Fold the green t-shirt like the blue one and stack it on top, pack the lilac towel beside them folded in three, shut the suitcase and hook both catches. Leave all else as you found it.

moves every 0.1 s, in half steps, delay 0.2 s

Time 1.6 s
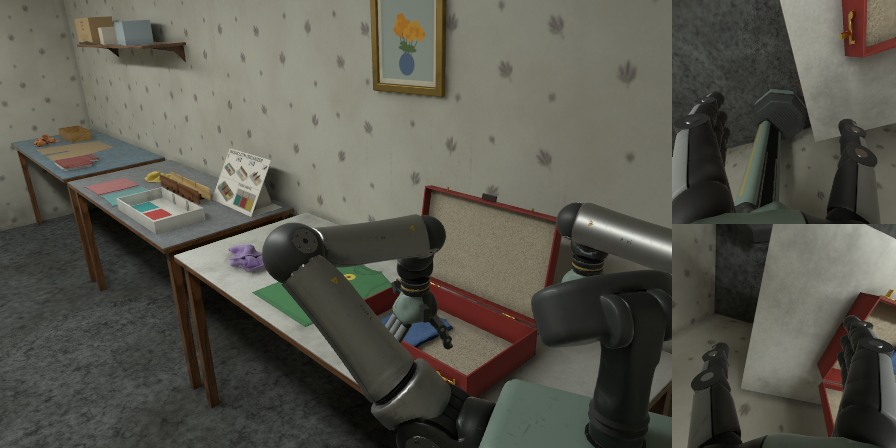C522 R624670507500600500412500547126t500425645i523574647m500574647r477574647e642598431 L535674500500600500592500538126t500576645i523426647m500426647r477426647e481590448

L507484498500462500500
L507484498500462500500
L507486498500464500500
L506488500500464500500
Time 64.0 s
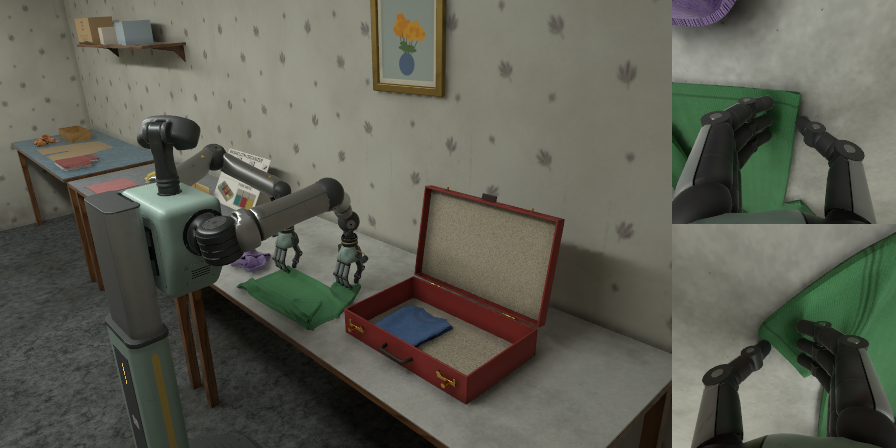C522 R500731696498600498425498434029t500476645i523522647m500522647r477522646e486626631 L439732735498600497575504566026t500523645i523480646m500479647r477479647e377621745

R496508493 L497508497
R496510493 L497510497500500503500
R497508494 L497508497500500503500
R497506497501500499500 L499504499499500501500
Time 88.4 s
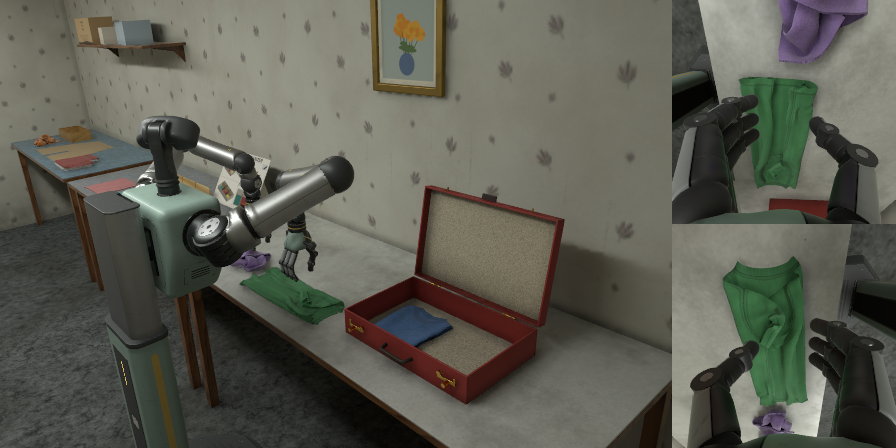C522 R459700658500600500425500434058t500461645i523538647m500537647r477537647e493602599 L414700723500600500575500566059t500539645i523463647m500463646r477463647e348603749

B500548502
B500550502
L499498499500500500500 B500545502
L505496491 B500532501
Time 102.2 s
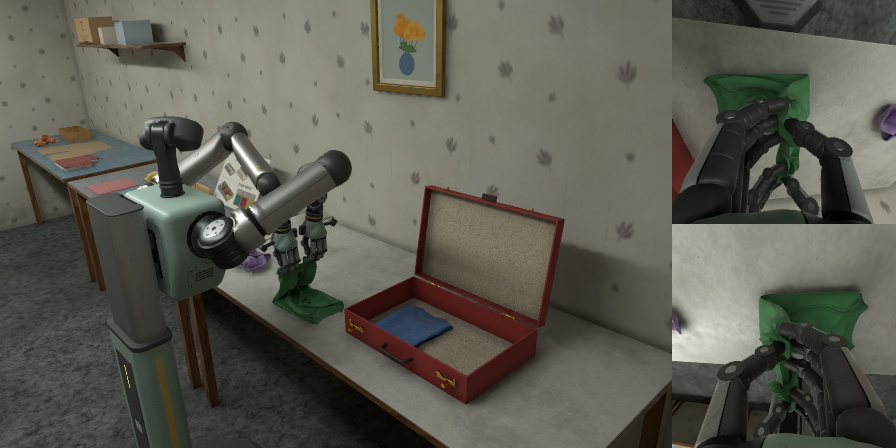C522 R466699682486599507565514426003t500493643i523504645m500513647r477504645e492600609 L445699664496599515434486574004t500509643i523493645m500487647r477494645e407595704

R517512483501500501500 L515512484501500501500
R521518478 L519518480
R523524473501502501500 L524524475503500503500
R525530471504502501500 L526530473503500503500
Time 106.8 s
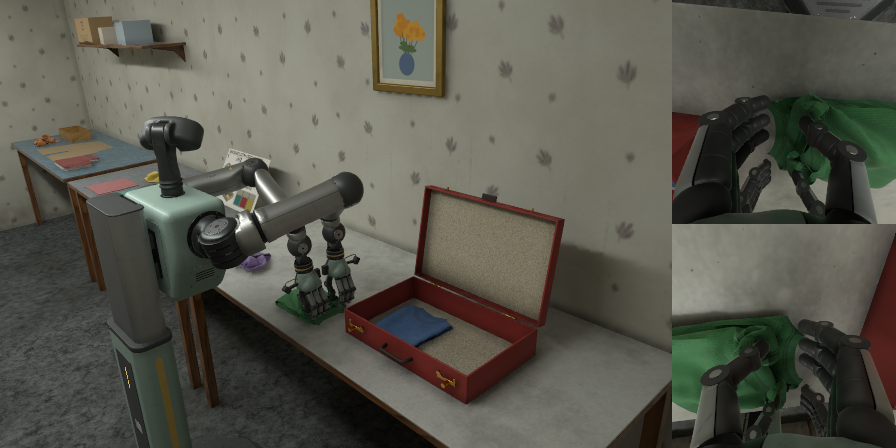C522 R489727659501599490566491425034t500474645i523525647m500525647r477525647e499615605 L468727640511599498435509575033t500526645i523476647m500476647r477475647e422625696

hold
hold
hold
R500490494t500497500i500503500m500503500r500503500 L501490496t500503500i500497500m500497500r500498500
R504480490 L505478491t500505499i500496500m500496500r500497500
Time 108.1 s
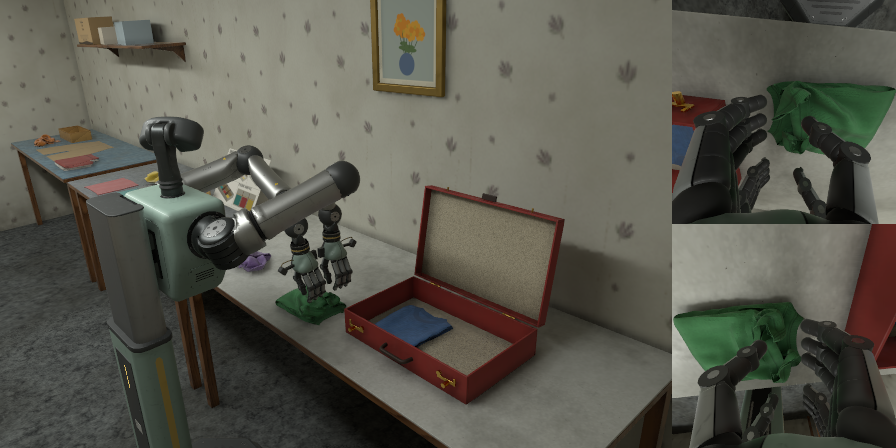C522 R484711663501600491566492425040t500471645i523527647m500528647r477528647e496606605 L464711645510600499435508575040t500530645i523472647m500472647r477472647e417614702

R458496546 L460496545501500501500
R456496549 L457496548e468490544
R452496553501500501500 L452496553e461488549
R452496553 L450498555501498501500
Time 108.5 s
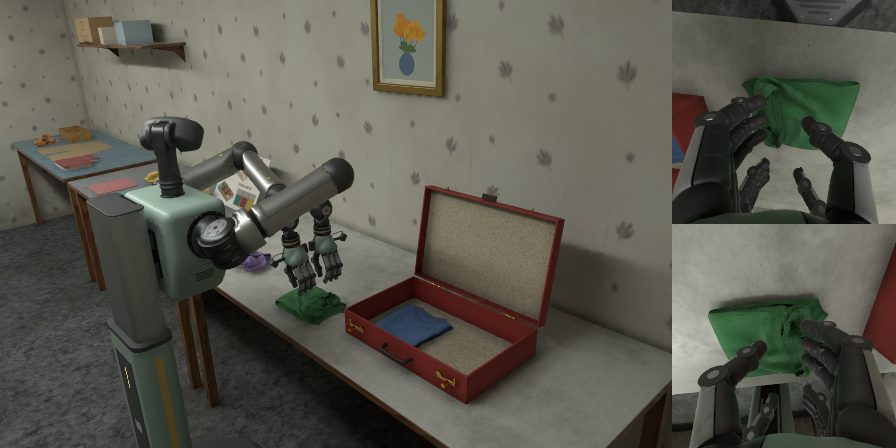C522 R476710673500600491566493425040t500471645i523527647m500528647r477528647e492606615 L455710655509600499435507575040t500530645i523472647m500472647r477472647e410612712

R454498548 L456498549
R461498540 L463498542
R471498530 L471498533
R479498522 L479500522
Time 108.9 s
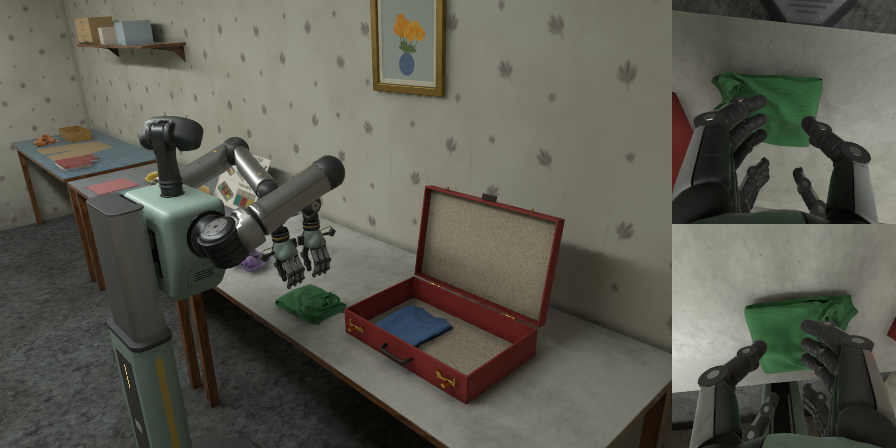C522 R466710684499600491566494425040t500471645i523527647m500528647r477528647e486608625 L446710666509600500434506575040t500530645i523472647m500472647r477472647e402611722

R489498512 L489500509
L496498501
hold
hold
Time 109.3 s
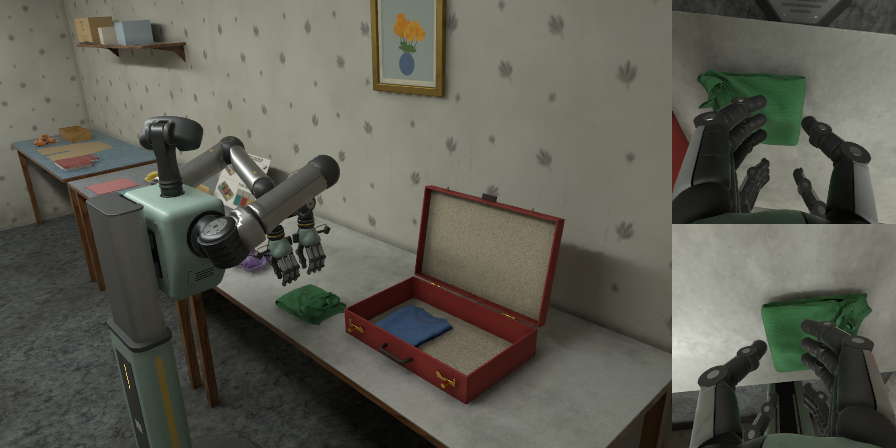C522 R463710687499600492566494425040t500471645i523527647m500528647r477528647e484608628 L443710669509600500434506575040t500530645i523472647m500472647r477472647e399611725

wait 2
R500500497
L500498497
R500498497
hold
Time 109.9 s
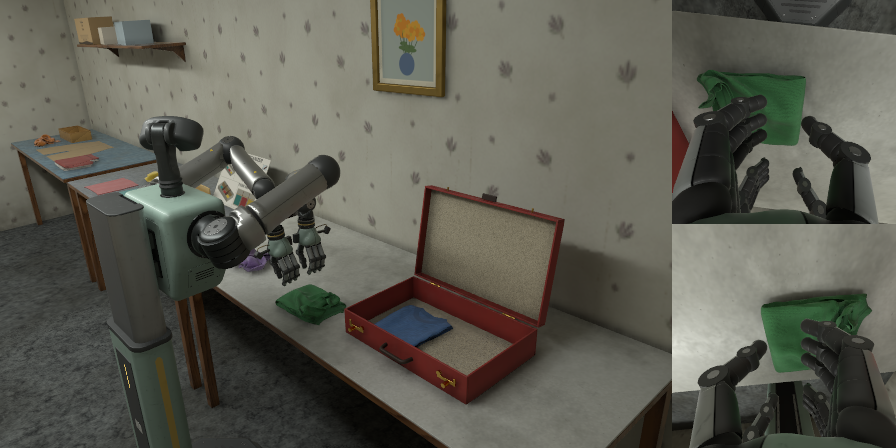C522 R464710687499600492566494425040t500471645i523527647m500528647r477528647e484608628 L443710669508600500434506575040t500530645i523472647m500472647r477472647e399611724

hold
hold
R496502501t500504500i500496500m500496500r500496500 L497504500t500496500i500504500m500504500r500503500
R493508504497500497500t500505500i500495500m500494500r500495500 L494510503497500497500t500495500i500506500m500505500r500505500
R490516507494500494500t500502500i500499500m500499500r500499500 L492516506494502494500t500495500m500505500r500505500
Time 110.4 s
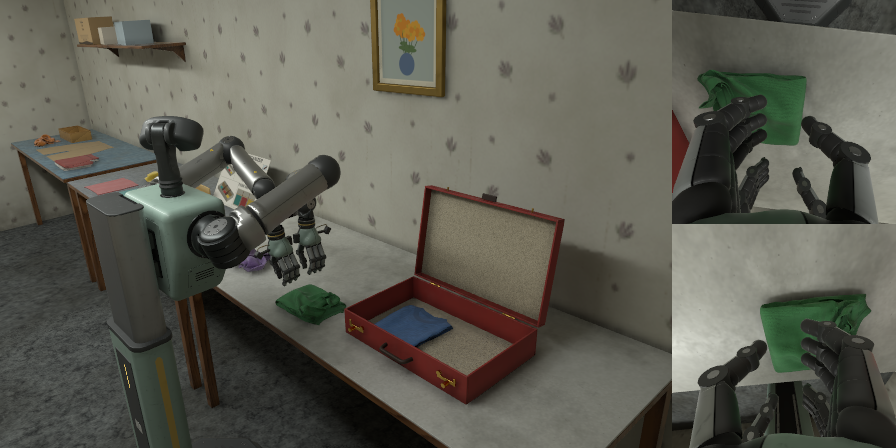C522 R464710687499600492566494425039t500471645i523527647m500527647r477527647e484608628 L443710669508600500434506575039t500529645i523473647m500473647r477473647e399611724

R487520510491500495500t500505499i500497499m500497499r500497499 L490520510494502492500i500502500m500501500r500501500
R485524513490500493500t500501500i500499500m500499500r500499500 L487526510493500490500t500494498i500503499m500503499r500503499
R485528513489500492500t500504499i500497499m500497499r500497499 L487530510490500490500t500499500i500501500m500501500r500501500
R487532510489500492500t500501500i500499500m500499500r500499500 L487534510490500490500e464536537
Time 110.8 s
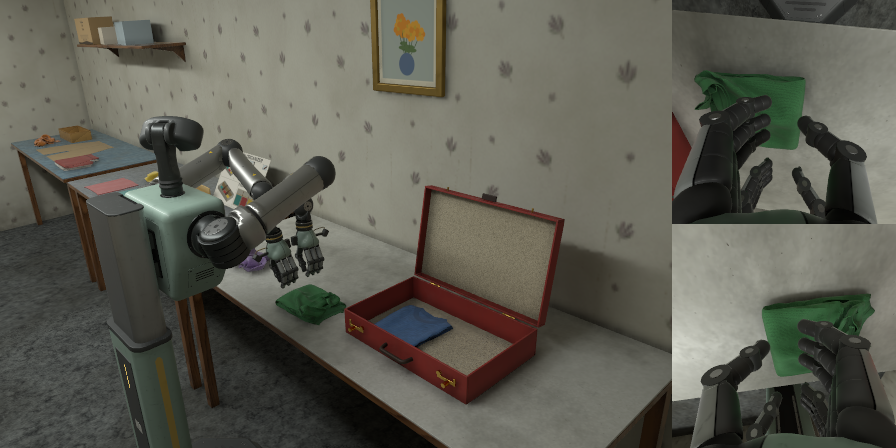C522 R462715689503599486566487426030t500476645i523523646m500523646r477523646e479611635 L441715671514599495435513575030t500524645i523478647m500477646r477477646e394616730

R490534510490498490500t500503500i500499500m500499500r500499500 L490534507491500489500e467534532
R493534504491498492500t500500501e458524540 L493534504493500490500e474534525
R496534501493500493500e468524530 L496534501493500493500
R497534500496500496500t500499500e478526523 L497536500496500496500
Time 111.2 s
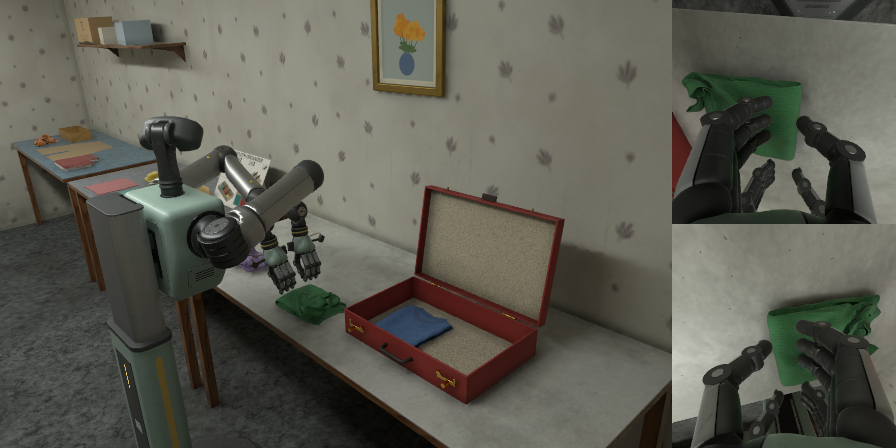C522 R460722692510597477565477428027t500477645i523522646m500522646r477522646e470616645 L440722672521597488436523574029t500524645i523478647m500478647r477478646e388623737

R499536499497500497500 L499536499497500497500
R499530499 L500532500
R499526499499500499500 L500526500499500499500
R499520499 L499520499499500499500
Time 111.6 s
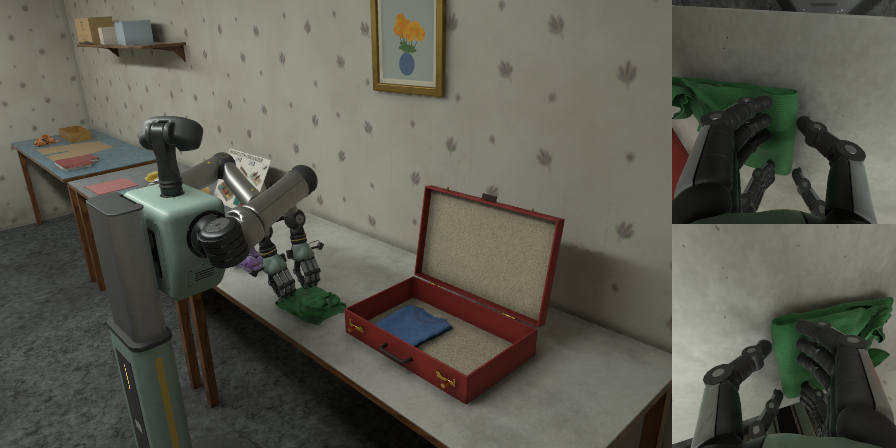C522 R459730692512596475564473428028t500477645i523522646m500522646r477522646e466621648 L439730673523596485437527573029t500524645i523478647m500478647r477478646e386630739

R500512497 L499514499
R500506497
R501506496t500498501
hold
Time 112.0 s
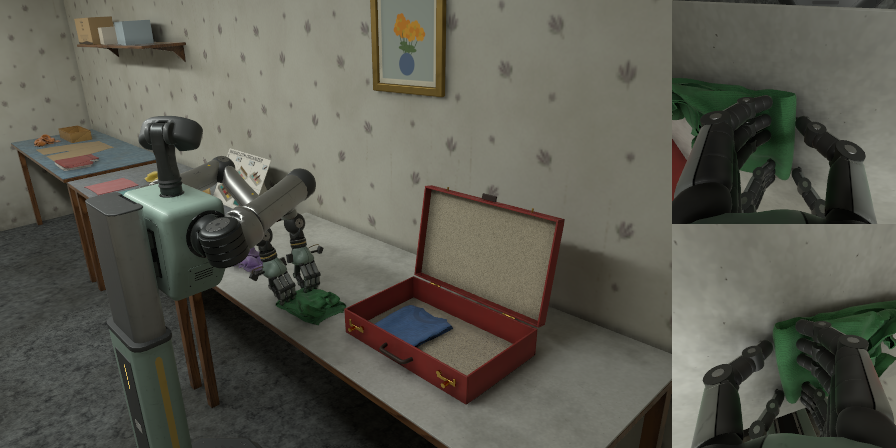C522 R459732692512596474564473428027t500478644i523522646m500522647r477522646e465623649 L439732673524596485437527573027t500522644i523478647m500477647r477478647e385632739

hold
Rt500496502 Lt500503502m500501500
Rt500500501i500498500m500497500r500498500 Lt500500501i500503500m500503500r500503500
R503504494t500503501i500495500m500495500r500495500 L501506493t500497501i500506500m500505500r500505500
R504504493 Lm500505500
R505504491t500503501i500495500m500495500r500495500 L503506491t500497501i500505500m500505500r500505500
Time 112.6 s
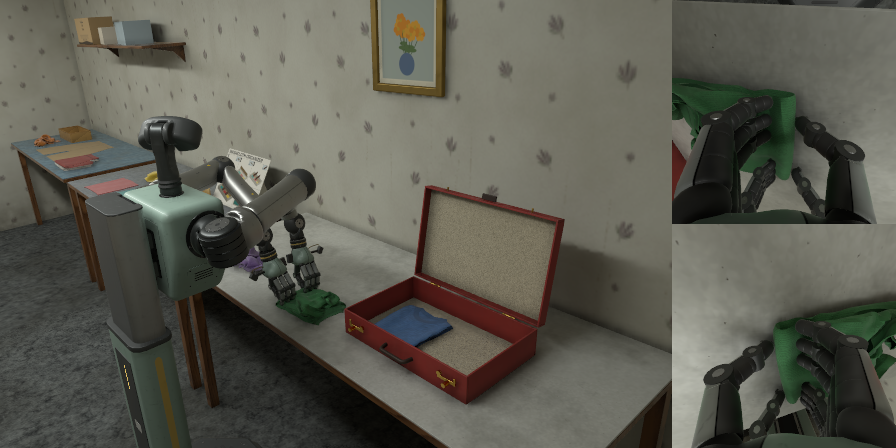C522 R459732692512596475564473428025t500479644i523521646m500521647r477521646e465623649 L439732673524596485437527573026t500522644i523479647m500479647r477478647e385632739

R504504490t500499501i500499500m500499500r500499500 Lt500497501m500505500r500505500
R504502490t500503499i500498499m500497499r500497499 L501504493t500498500i500503499m500502499r500502499
Rt500507498i500496499m500495499r500495499 L503504494t500494498i500505498m500504498r500504498
R503502491t500509496i500495498m500494498r500495498 L504504493t500490497i500507498m500507498r500506498
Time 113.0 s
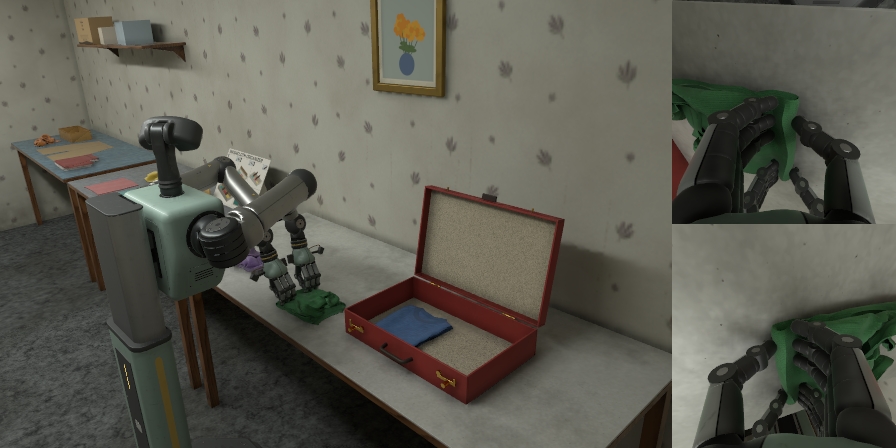C522 R460733692512596475564473428017t500483644i523517646m500517647r477517646e466623649 L440733672524596485437527573017t500517644i523484647m500483647r477483647e386632739

Rr500496499 Lt500491497
R501500496t500506498i500496499m500495499r500497499 L500502494500500500500
R501500496m500496499 Li500504499r500504499
Li500503499
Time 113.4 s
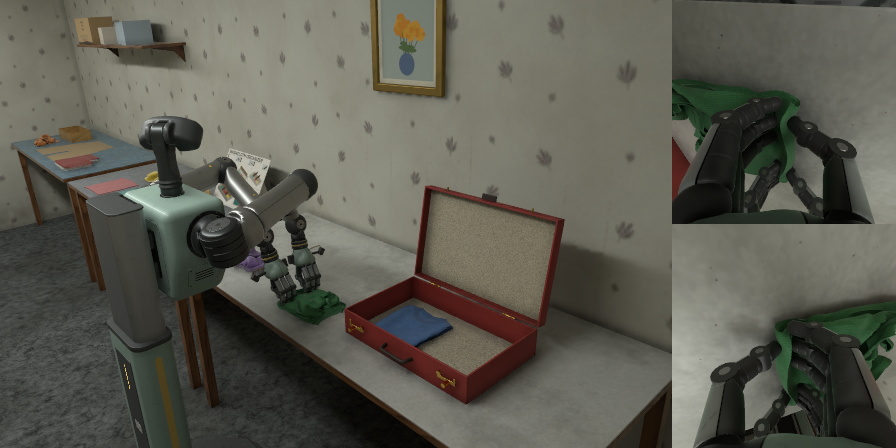C522 R460733691512596474564472428008t500489641i523512645m500514646r477513645e466623649 L441733671524596484437528573009t500512643i523489645m500485646r477487645e387633738

Rm500496499r500497500 Lt500497500i500502500r500502500
Lt500498500i500501500m500503500
Rt500503499m500495499
Rt500504499i500498500 Lt500496498i500503499m500505499r500504499
Lt500494498i500504499m500506499r500505499
Rr500497499
Rt500504499m500495498 Lt500494498
Ri500498500 Lt500493497m500506498
Li500504499
Rt500504499m500494499r500496499
Li500503499
hold
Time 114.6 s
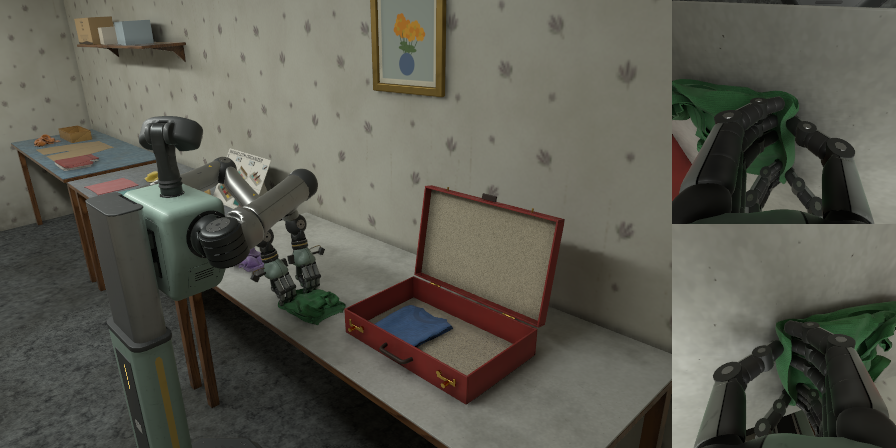C522 R460733691512596474564472428005t500491642i523509645m500513647r477511646e466623649 L441733671525596484438528573007t500511643i523492646m500486646r477488646e387633739

Rt500505499i500498499m500494498 Lr500505499
R500496497 L499498499
R500486497501500501500r500496499 L499488499503500503500
R501474496503500503500t500505498m500493498 L499476496504500504500
R503462494506500503500i500498500 L500462494504500504500i500503499m500506498
R503450494507500504500r500497499 L503450491506500506500t500494498e515454484
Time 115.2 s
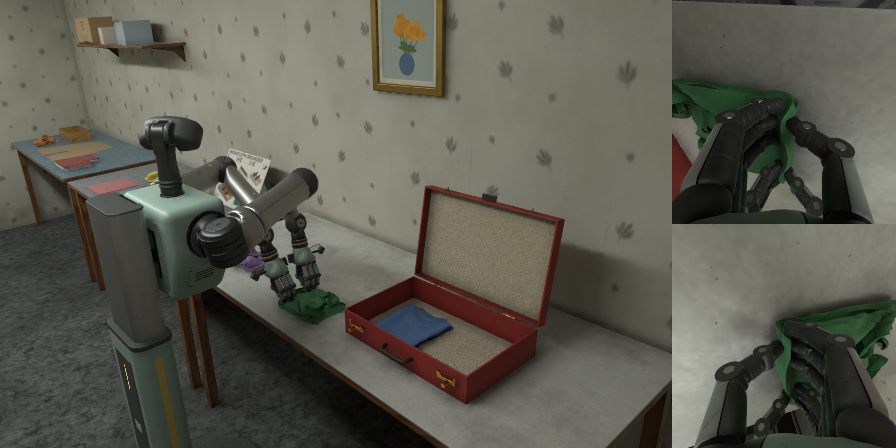C522 R460730691512596475564473428005t500491643i523509645m500513647r477510645e468621647 L440730671523596485437526573006t500511643i523492645m500487646r477490646e388630738

R504440493507502507500t500506498r500497499 L503440491507500507500e518444478
R504436490507502507500i500498499 L505436489507500507500
R507434490507500507500 L507436487507500507500
R508436489507500507500i500498499m500492497r500496499 L508436486507500507500t500493497m500506498
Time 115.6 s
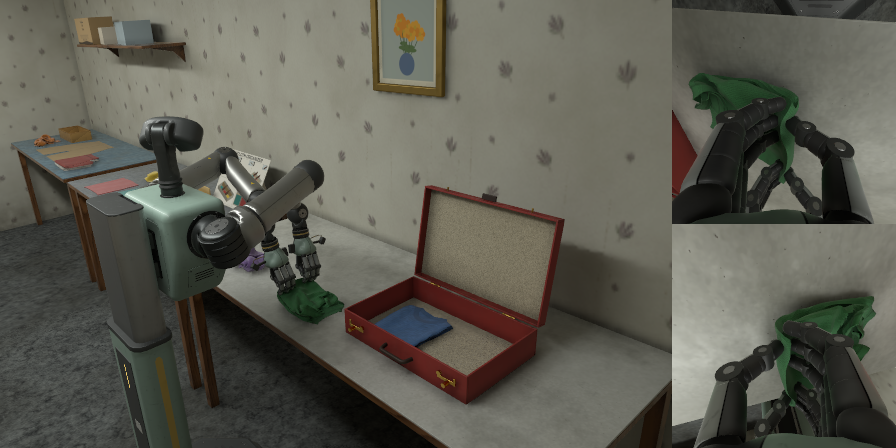C522 R461718690508598480565480427005t500491643i523508645m500513647r477510645e473613640 L441718670519598490436520574006t500511643i523493645m500487646r477490646e391620734

R508438489507500507500e518456461 L508436486507498507500
R508440486507500507500e509446462 L508438486507498507500
R508438486507500507500e508450460 L508438486507500507500
R510438487506502506500i500498500 L510438484507500504500
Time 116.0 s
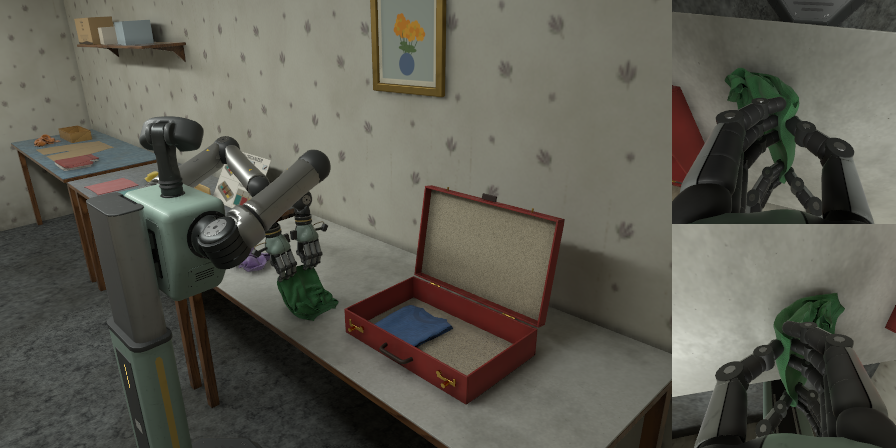C522 R463705687503599486566487426005t500491643i523508645m500513647r477509646e478602631 L443705668514599495435513575006t500510643i523493645m500487646r477490646e394609728

R510436487506502506500 L508436486507500504500
R508438489504500504500t500507497 L507438487506500506500e498440465
R508438489504500504500 L507438487504500504500e491430461
R505436489504500504500i500498499 L507436487504500504500e491442463
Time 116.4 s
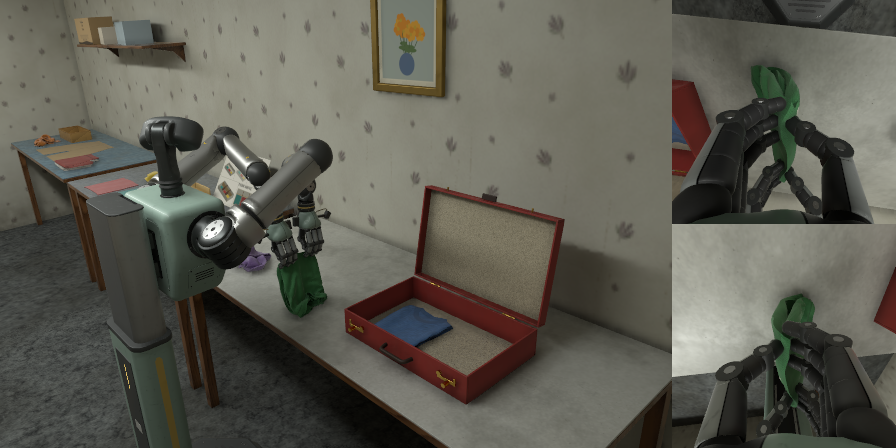C522 R465691685499599490566493425005t500491643i523507645m500513647r477509646e480594623 L445692666510599500434507575006t500510643i523493645m500487646r477490646e395598721

R505436489504500504500 L505438489504500504500e491452466
R505446491504500504500e495472473 L504444490504500504500e487450462
R505452491e487466476 L505452491503500503500e487454465
R504462493501500501500e486472483 L504462493503500503500
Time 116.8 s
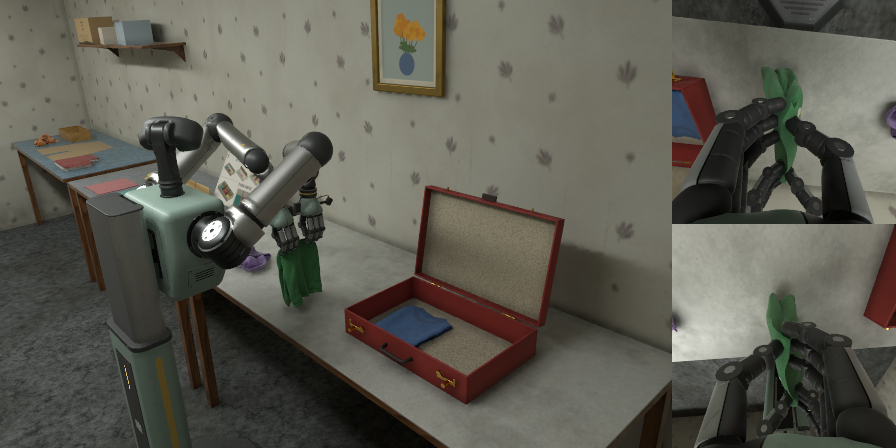C522 R467679683495600493566498425005t500491643i523507645m500513647r477509646e480587615 L447679664507600504434502575006t500510643i523493645m500487646r477490646e393586712

R501472496501500501500e491484489 L500474494
R501486499501502501500 L500484497
R500494500
R497498500500500500500
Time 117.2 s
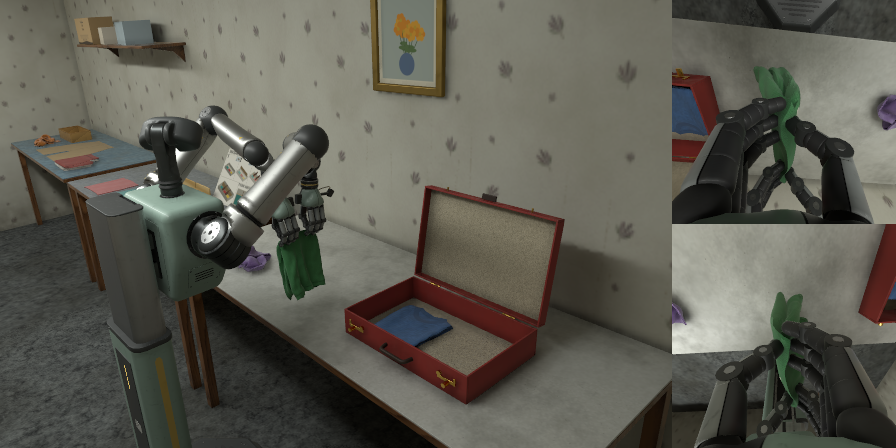C522 R468672682494600495566500425005t500491643i523507645m500513647r477509646e478583612 L448673663506600505434500575006t500510643i523493645m500487646r477491646e391581709

hold
hold
hold
R499500499
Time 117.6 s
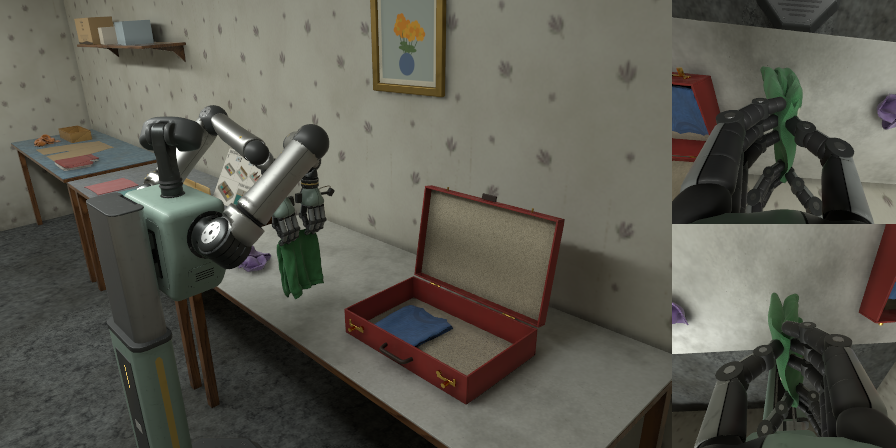C522 R468672682494600495566500425005t500491643i523507645m500513647r477509646e478583612 L448673663506600505434500575006t500510643i523493645m500487646r477491646e391581709

hold
hold
hold
hold
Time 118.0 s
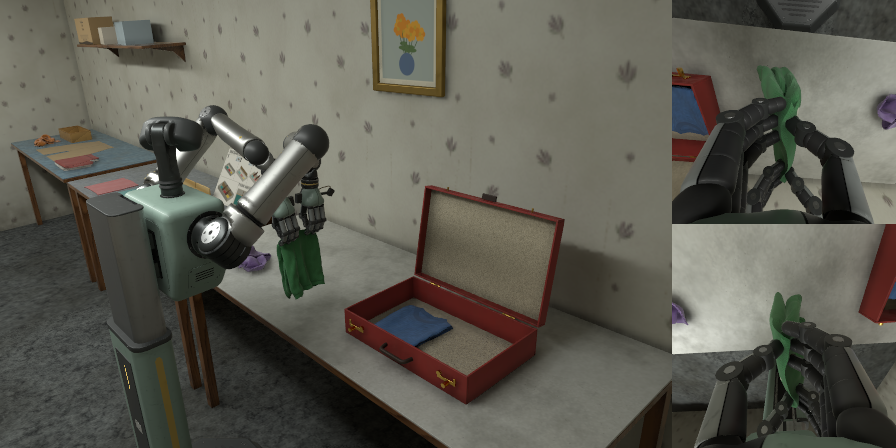C522 R468673682494600495566500425005t500491643i523507645m500513647r477509646e478583612 L448673663506600505434500575006t500510643i523493645m500487646r477491646e391581709

hold
hold
hold
hold
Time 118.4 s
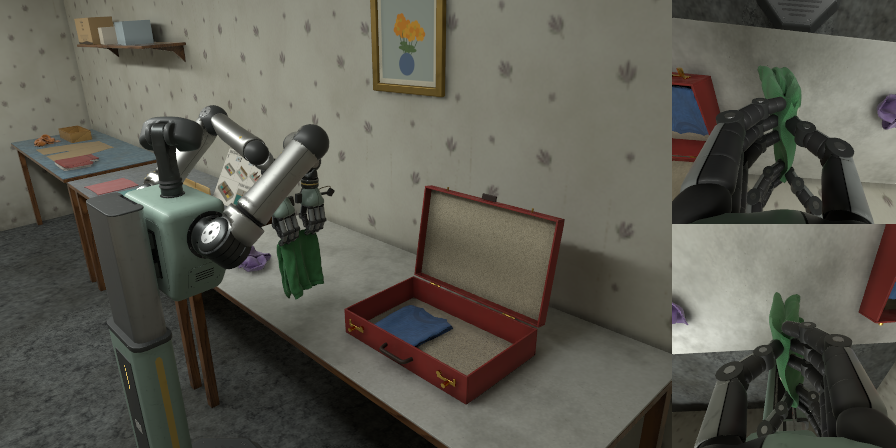C522 R468672682494600495566500425005t500491643i523507645m500513647r477509646e478583612 L448673663506600505434500575006t500510643i523493645m500487646r477491646e391581709

hold
hold
hold
hold
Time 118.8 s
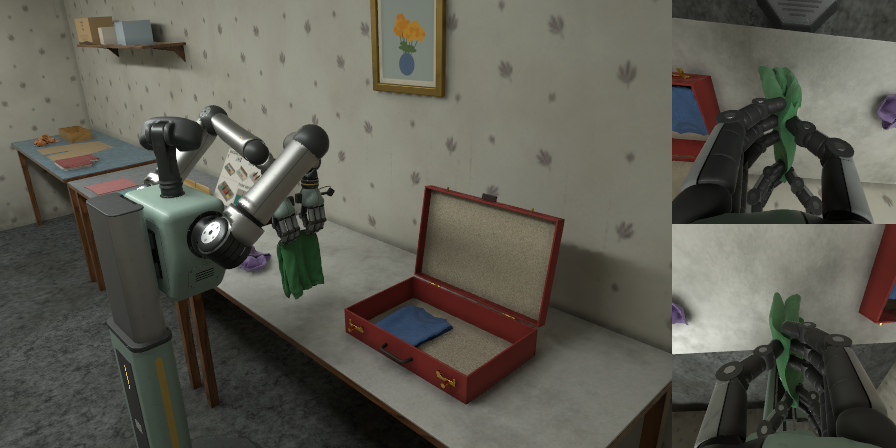C522 R468673682494600495566500425005t500491643i523507645m500513647r477509646e478583612 L448673663506600505434500575006t500510643i523493645m500487646r477491646e391581709

R500496497500504500500 L496496501501504501500
R501492496500510500500 L494492503501510501500
R504488493503514500500 L494490506503514500500
R507486490503518500500 L493488510503518500500
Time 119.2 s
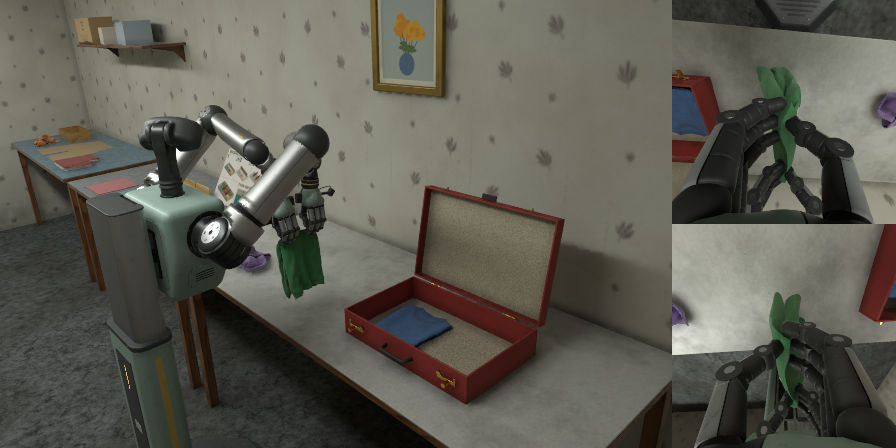C522 R468672682494600495563500423005t500491643i523507645m500513647r477509646e479583611 L448672663506600505437500577006t500510643i523493645m500487646r477491646e391581708

R508484489503524500500 L492484514503524500500i500503499
R508482489501528501500 L490480519503528500500
R508480489503530503500 L492480520501530501500
R508480491504532501500e505492477 L493482521503530503500
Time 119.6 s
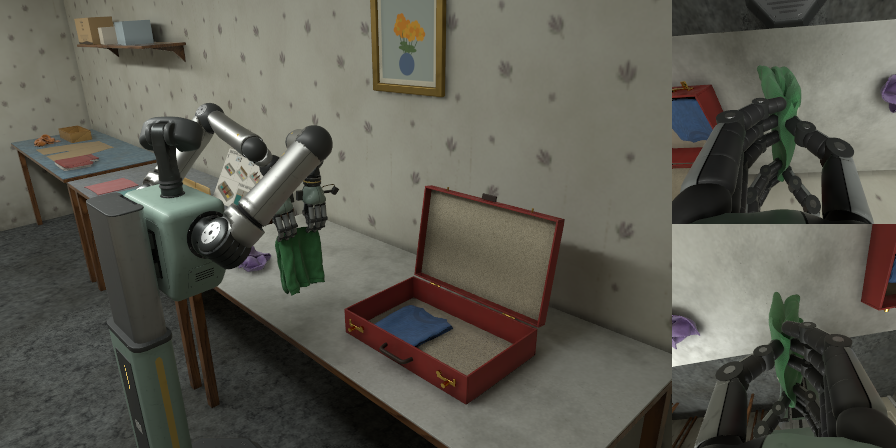C522 R470669680493600498549502413004t500491643i523507645m500513647r477509646e481583607 L446669666507600506451498587005t500510643i523494645m500487646r477491646e387578710

R507482493503530500500e497486480 L495482520504530501500r500503499
R506482494503530500500e498490484 L493480521504530501500
R503484494503530500500 L495482523504530501500
R501482499504530501500 L496482524506530500500
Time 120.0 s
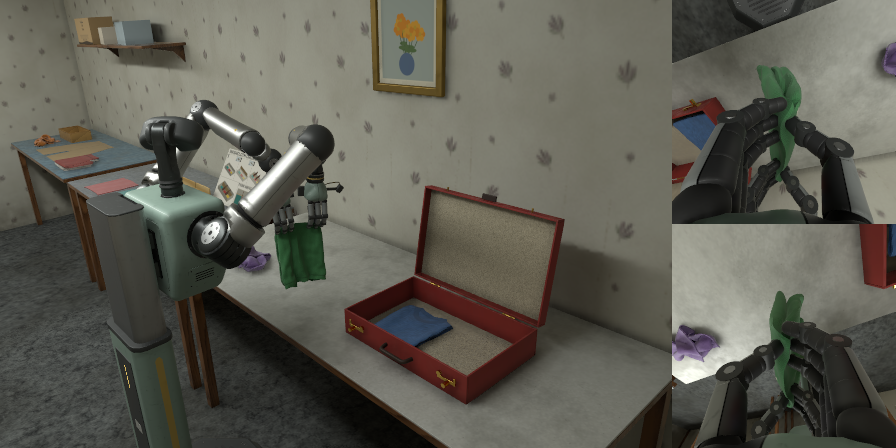C522 R472665678492600502528504404004t500491643i523507645m500513647r477508646e482581601 L445665671506600506472496596005t500510643i523494645m500487646r477491646e383576710

R503482500506530500500 L498482526507528498500
R503482500506530500500 L499482527507528498500
R500480500507530498500 L499482530507530498500
R499482501507530498500 L501482531507530498500e479488496
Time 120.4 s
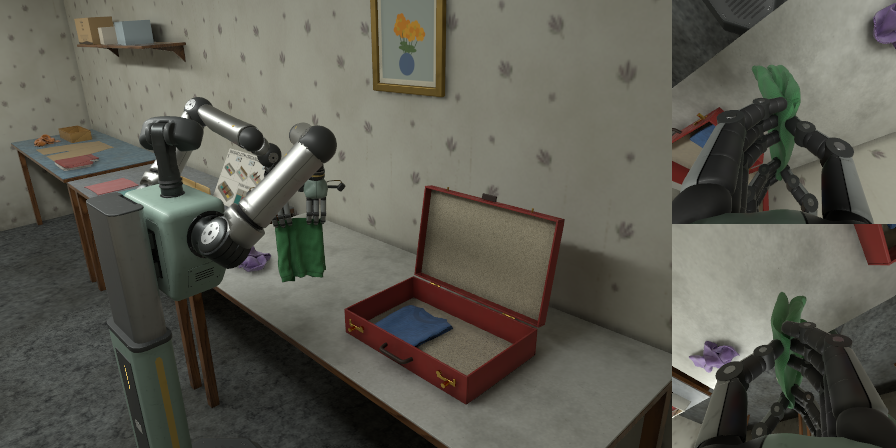C522 R473661679492599508505508400004t500491643i523507645m500513647r477508646e484581597 L446662677508599509494491599005t500510643i523494645m500487646r477491646e378573711

R500482503508528500500 L503482531508528500500
R501484501508528500500 L505482532508528500500
R503486500506530500500 L506486531507528498500
R503488500506530500500 L508488532507530498500
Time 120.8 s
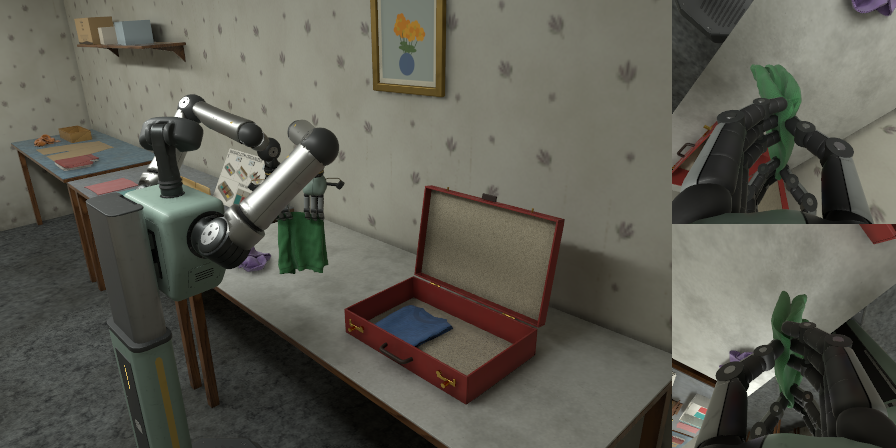C522 R474658679495599515484514402004t500491643i523507645m500513647r477508646e486582593 L446658684510599512516486598005t500510643i523494645m500487646r477491646e374571710

R500488503507530498500 L508490530507530498500
R500490503507530496500 L509490528508528497500
R500492503507530496500e496492496 L509490528508528494500
R499490504507528496500e487484496 L510490529508528494500
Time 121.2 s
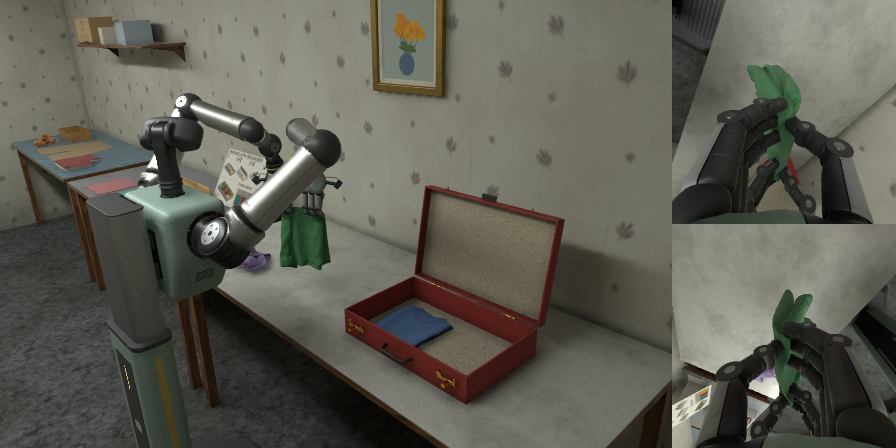C522 R475656680501598520462519409004t500491643i523507645m500513647r477508646e486583591 L449656691515598514536481591005t500510643i523494645m500487646r477491646e371570711

R499492504507530496500e483480498 L512492531507528496500
R499494504506530494500e486486503 L513494529507528496500
R497494506507530496500 L515494531507528496500
R497494506507528496500 L516494529507528496500m500507499
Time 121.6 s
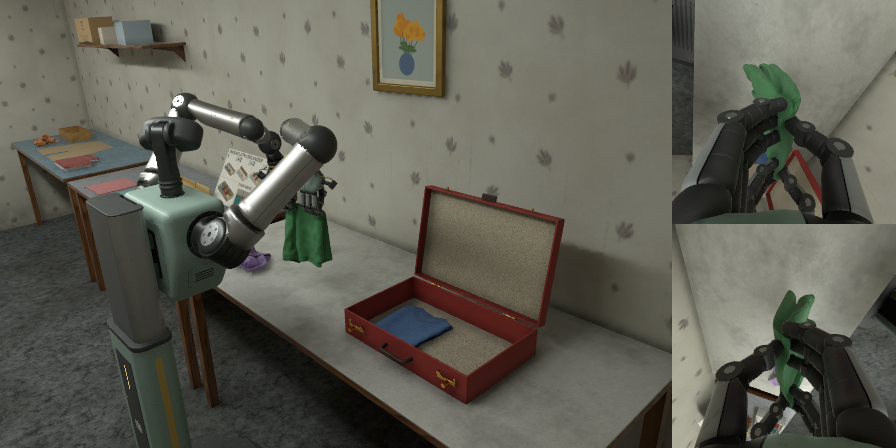C522 R475655681508597524446524420004t500491643i523507645m500513647r477508646e484580590 L452655696520597515552476582005t500510643i523494645m500487646r477491646e369570712

R499496504506524494500 L515496525506526494500
R499496504504520496500 L512498520506520494500m500507498
R497498503503516497500 L507498515504514496500r500503499
R497498500501512499500 L506498511504510499500
